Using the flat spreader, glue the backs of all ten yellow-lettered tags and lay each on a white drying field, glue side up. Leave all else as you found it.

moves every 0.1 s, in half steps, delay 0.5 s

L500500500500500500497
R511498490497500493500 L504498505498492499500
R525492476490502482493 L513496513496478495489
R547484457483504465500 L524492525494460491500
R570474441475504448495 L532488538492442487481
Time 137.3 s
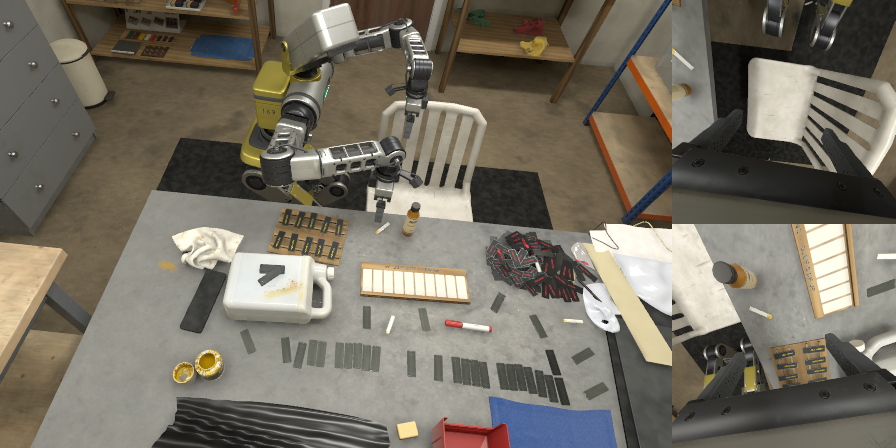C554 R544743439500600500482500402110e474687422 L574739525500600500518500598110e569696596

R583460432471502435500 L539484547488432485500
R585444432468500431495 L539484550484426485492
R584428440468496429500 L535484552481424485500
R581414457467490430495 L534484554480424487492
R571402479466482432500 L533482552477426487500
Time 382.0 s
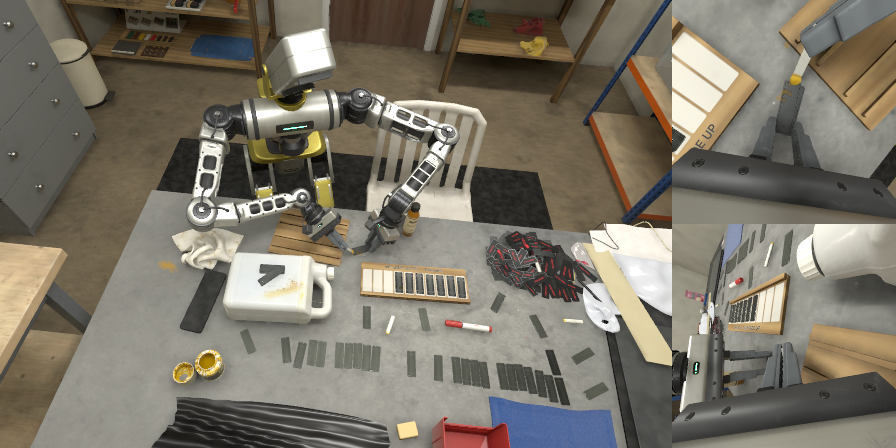C554 R521781424568557454428563472001e416742426 L541791432468594488464500593023e599730499

R537506515
R535506514
R535506514e538500504
R535506514
R531506514
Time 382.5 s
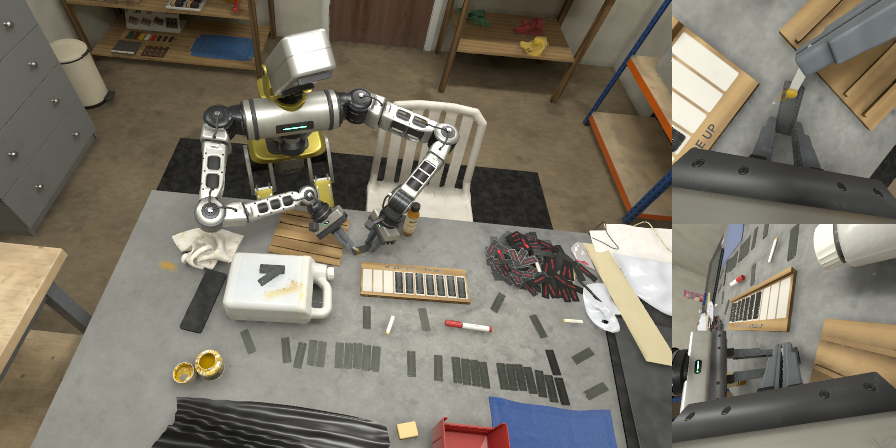C554 R526781426567558453427562472001e423743425 L541791432468594488464500593023e599730499

R522506510
R505506503
R488506497
R475506493
R468506489
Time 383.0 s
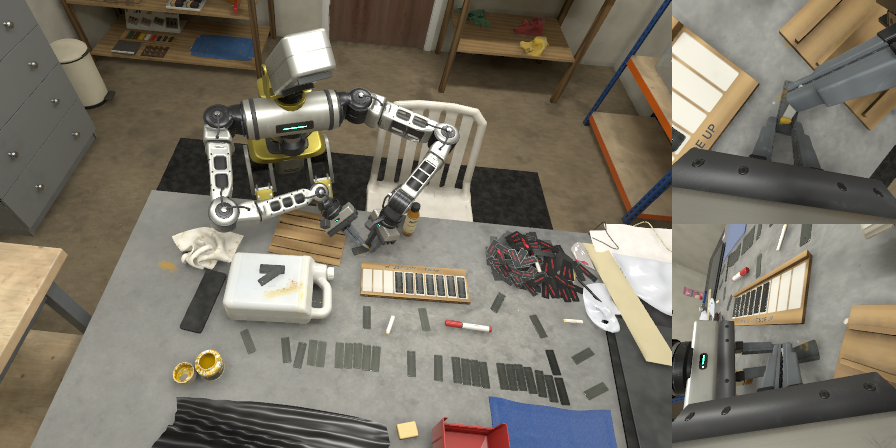C554 R535781429567558453427562472001e432743426 L541791432468594488464500593023e599730499

R467506487e468492494
R467506487e470486493
R467506487e469490495
R467506487
R467506485
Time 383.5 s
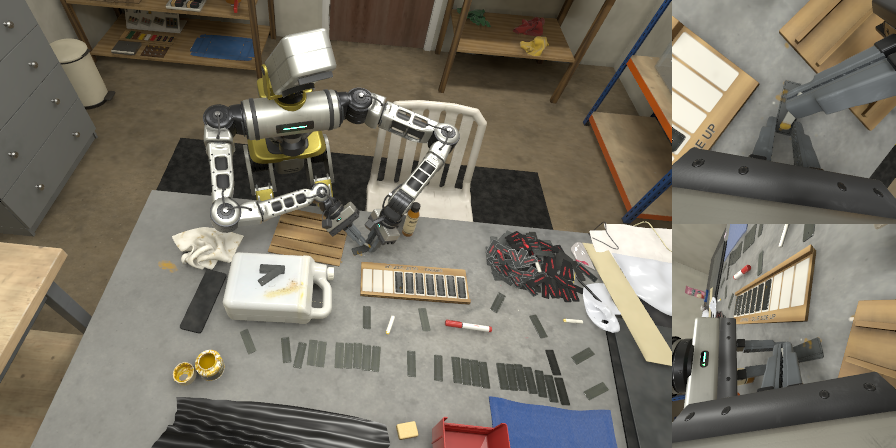C554 R535781429568558454427563472001e431744427 L541791432468594488464500593023e599730499

R467506485
R471506486
R480506491
R496506498
R512506503
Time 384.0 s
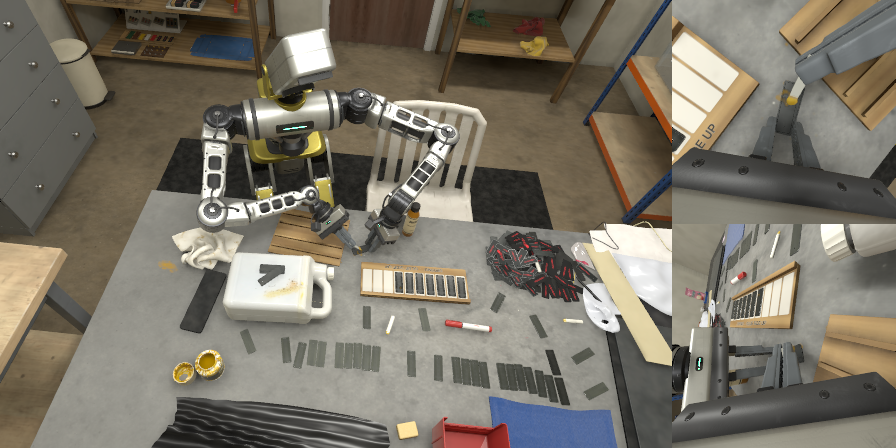C554 R527781426568558454428563472002e422743425 L541791432468594488464500593023e599730499

R523506508
R532506511e538498498
R535506514
R537506515
R537506515
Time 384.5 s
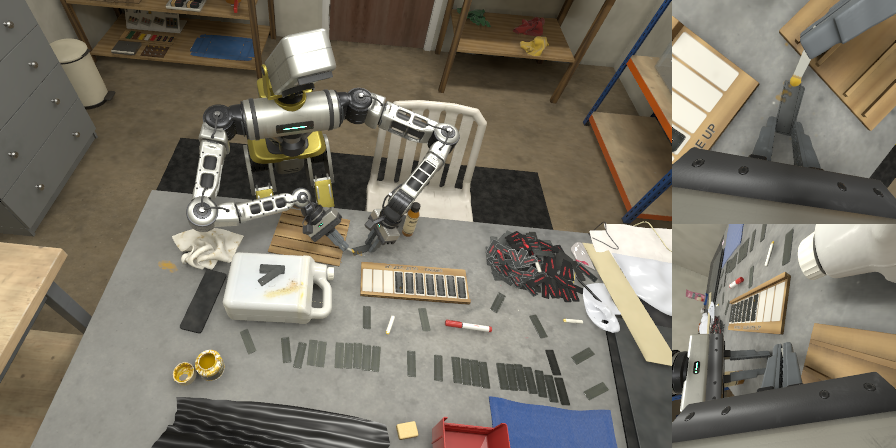C554 R522781424568557454428563472001e416742426 L541791432468594488464500593023e599730499

R535506514
R535506514
R535506514e536498504
R532506513e531498504
R522506510
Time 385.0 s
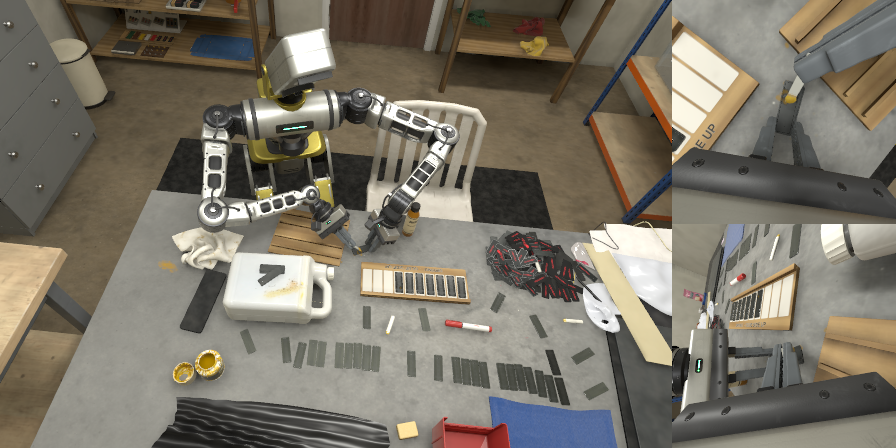C554 R528781427567558453427562472001e425743426 L541791432468594488464500593023e599730499

R505506504
R487506499
R477506493
R468506487
R467506487
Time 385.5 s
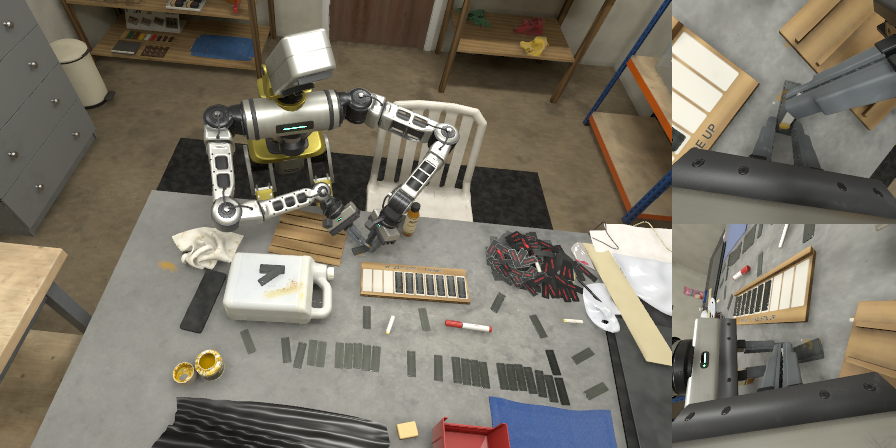C554 R536781430567558453427562472001e433743427 L541791432468594488464500593023e599730499

R465506486
R467506487e469490495
R467506487e469486495
R467506487
R467506487
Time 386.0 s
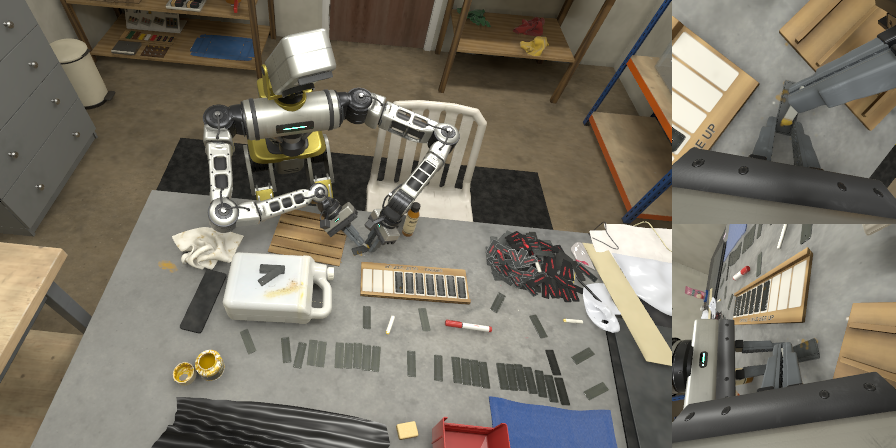C554 R533781429568558454427563472002e429744426 L541791432468594488464500593023e599730499

R473506487
R480506491
hold
R494506495
hold
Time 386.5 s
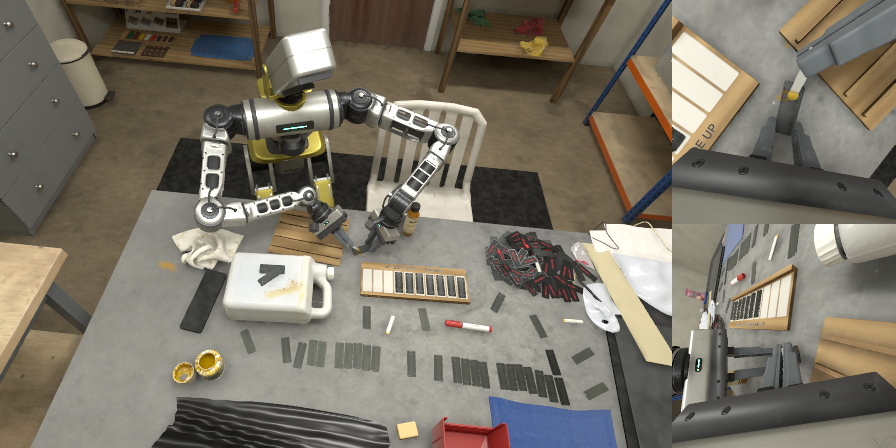C554 R525781426568558454427563472002e420742425 L541791432468594488464500593023e599730499

hold
R504506500
R514506502
R525506507
R532506511
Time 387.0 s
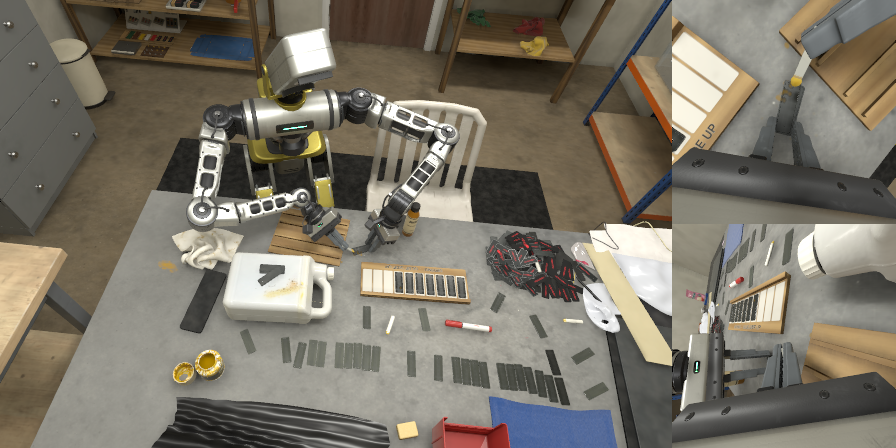C554 R521781424568557455428563472001e416742426 L541791432468594488464500593023e599730499

R535506514e540500499
R535508514
R535508514
R537508515
R537508515
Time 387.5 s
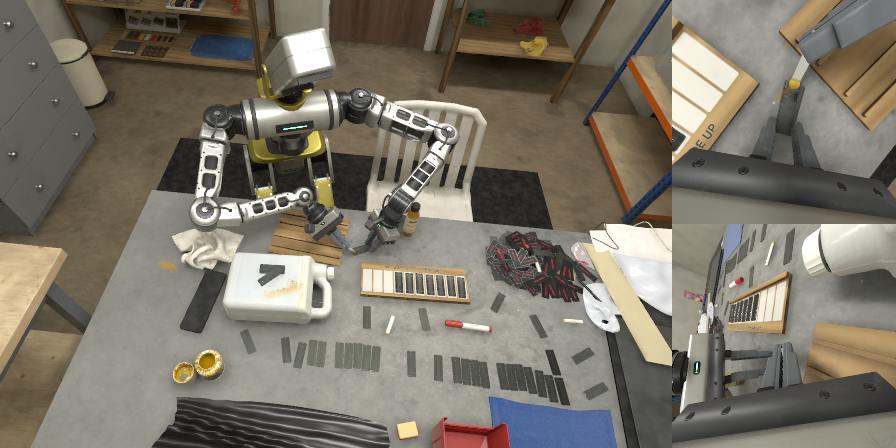C554 R523781425567558454427562472001e419742425 L541791432468594488464500593023e599730499

R534506516
R531506514
R524506511
R504508502e503496499
R486508496
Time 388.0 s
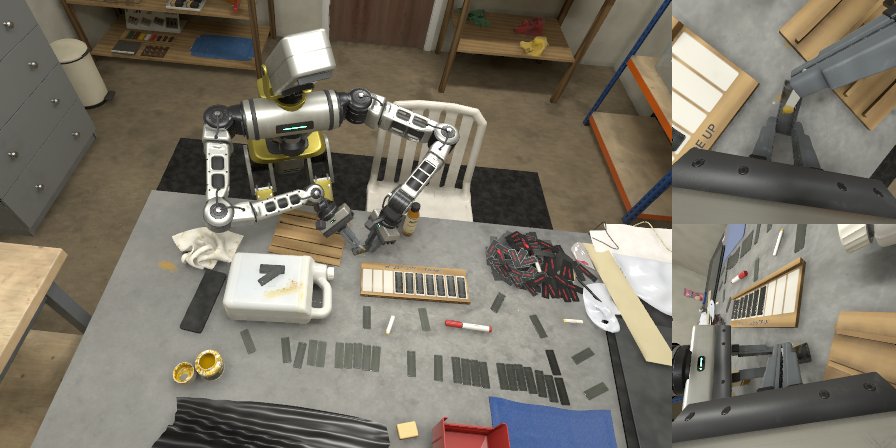C554 R532781428567558453427562472001e428743426 L541791432468594488464500593023e599730499

R473506492
R466506488
R465506486
R465506486
R467506487e469488495
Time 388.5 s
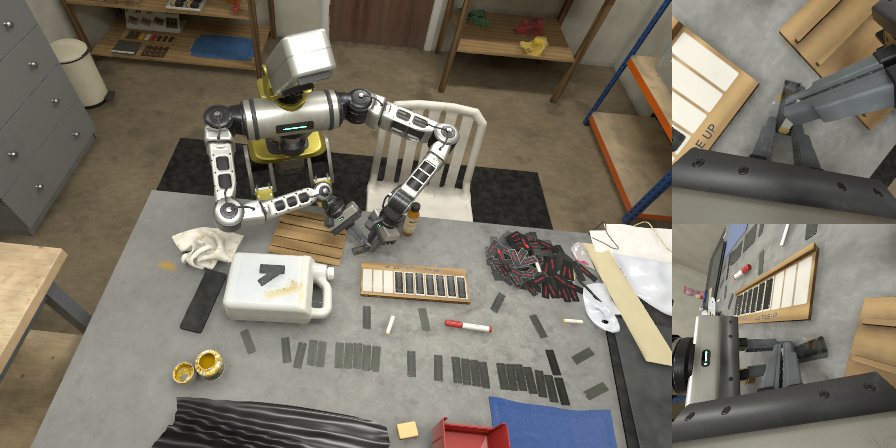C554 R537781430567558454427562472001e434744427 L541791432468594488465500593023e599730499

R467506487
R467506485
R467506485
R473506487
R480506491
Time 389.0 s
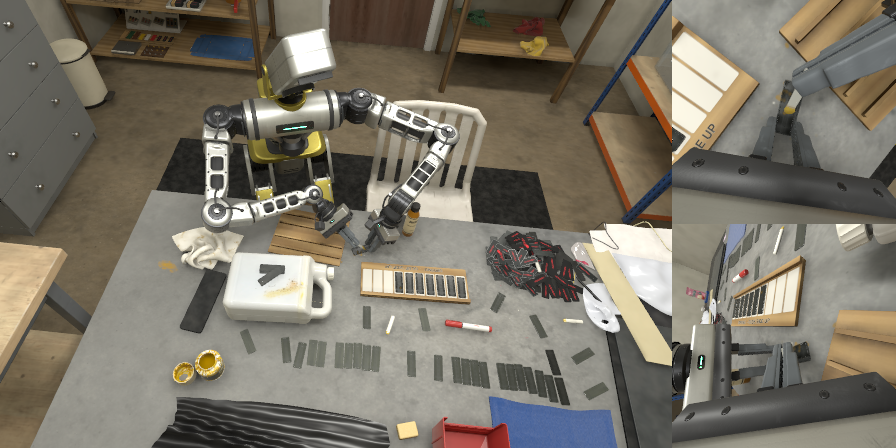C554 R529781427568557454428563472002e425744426 L541791432468594488464500593023e599730499

R496506498
R514506504
R525506507
R532508511e538498498
R535508514
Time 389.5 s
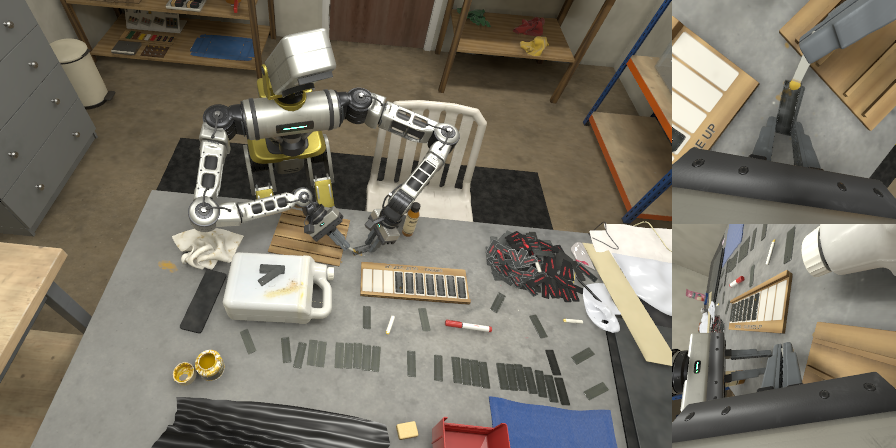C554 R522781424568557455428563472002e417742426 L541791432468594488464500593023e599730499

R537508515
R537508515
R536508517
R536508517
R534508516
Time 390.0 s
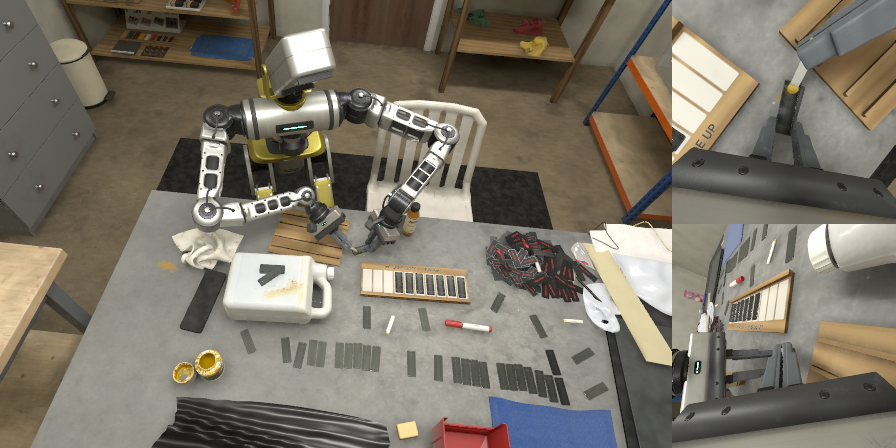C554 R525781425567558453427562472001e421742425 L541791432468594488464500593023e599730499

R532508513e531500504
R524508511
R505508503
R486508496
R473506492
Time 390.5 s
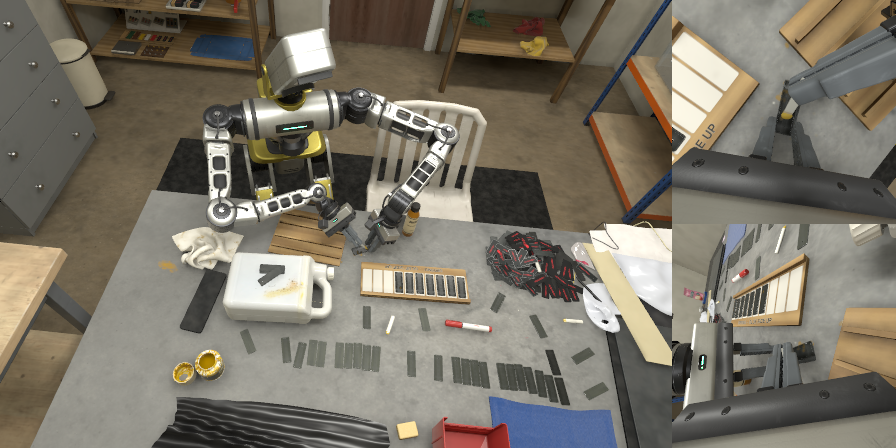C554 R533781429567558453427562472001e430744426 L541791432468594488464500593023e599730499

R466506488
R467506487
R467506487e469490495
R465506486
R465506486
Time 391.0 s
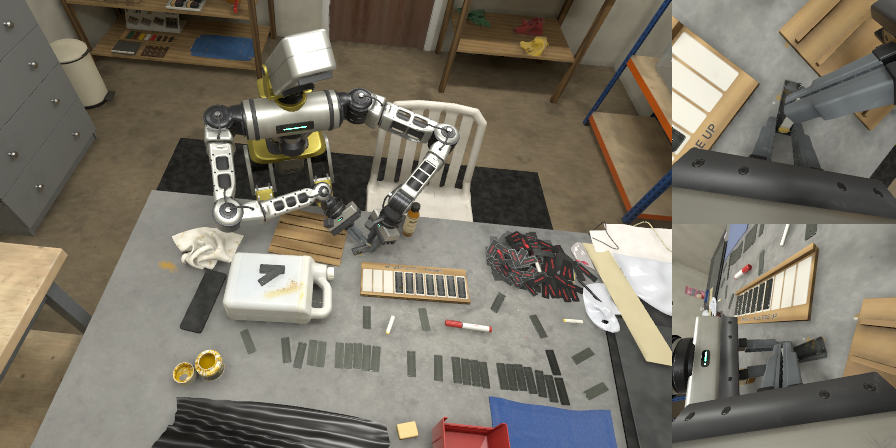C554 R536781430568557454427563472001e433744427 L541791432468594488464500593023e599730499

R467506485
R469506486
R475506488
R482506492
R489506495
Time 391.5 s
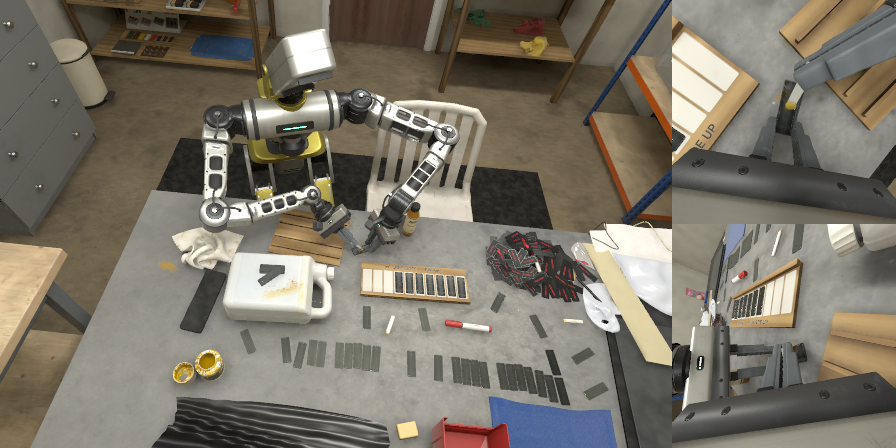C554 R528781427568557455428563472002e423743426 L541791432468594488464500593023e599730499

hold
hold
hold
hold
hold
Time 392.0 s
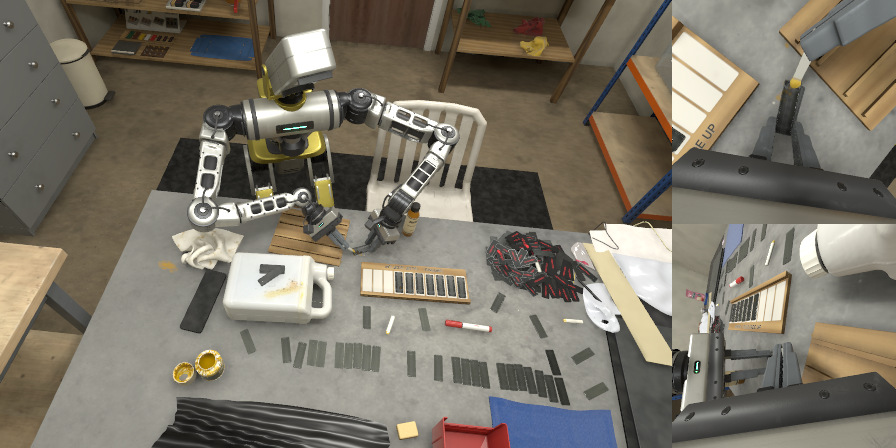C554 R522781425568557455428563472002e416743426 L541791432468594488464500593023e599730499

hold
R490484493e496478494
R484458488499500506500e490456489 L500498500
R476422476496498509500e481430484 L501482498500498500500
R464402463496498514500e471408486 L503466493500494500500
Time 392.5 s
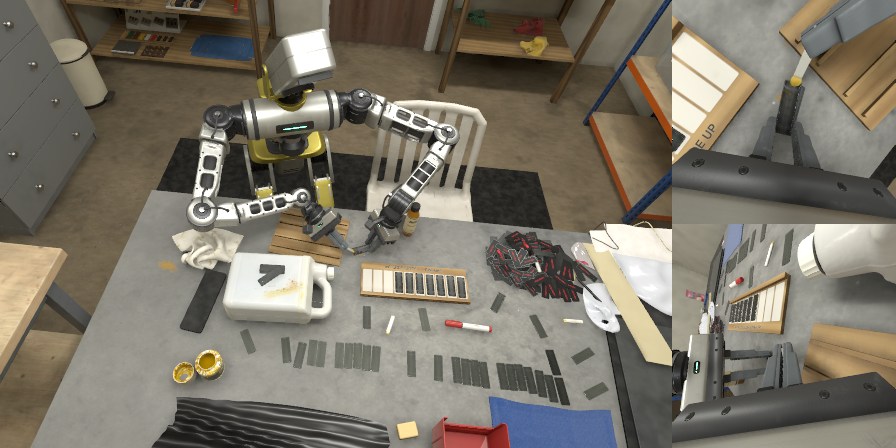C554 R521781424568557454428563472002e416743426 L541791432468594488464500593023e599730499

R457390455495498515500e461396493 L509470480501478498500
R454388452495496515500 L516482466501462498500
R448404447497496516500 L520490452501444498500
R440426439497496516500 L526492444501432498500e491490476
R430456428495496515500 L531494439502426496500
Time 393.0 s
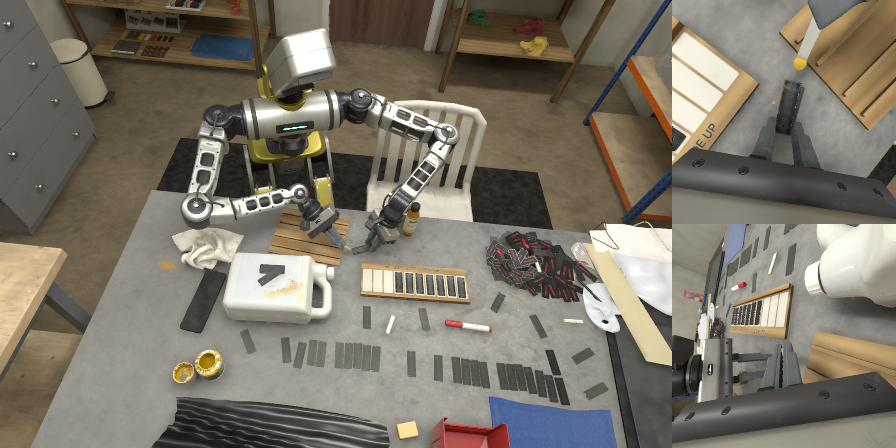C554 R519775422566559454426561471001e413734424 L541790432468594488464499593023e599730499

R419480418495498515500 L531492439502424496500
R411496407495498515500 L530492441501426498500
R406500403495496515500e445496527 L527494447501432498500
R403504401494496517500 L521496459503448499500
R402502399492496516500 L515496472501464498500
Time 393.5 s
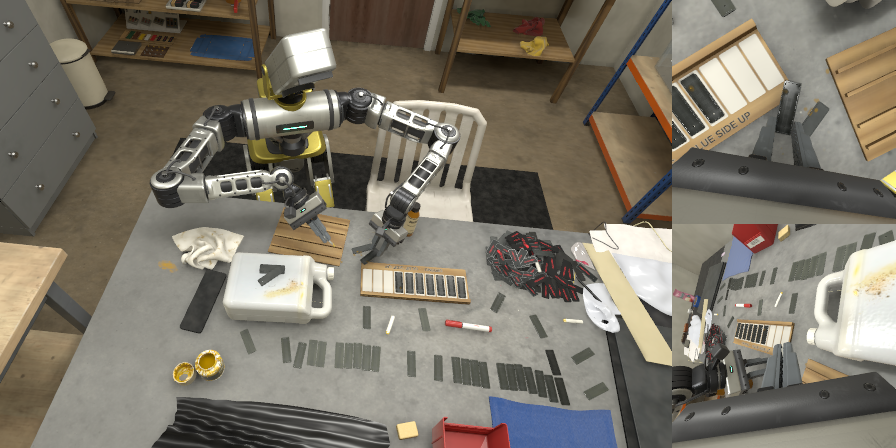C554 R504745407558567453419547466001e400711425 L546784422476595478430499571023e598727495

R402504399494496517500 L509498486500480500500
R403502401494496517500 L502500496500494500500
R403502401494498517500e497502501
R403504401494498517500e503498499 L500500500
R406516403494496517500e512504493
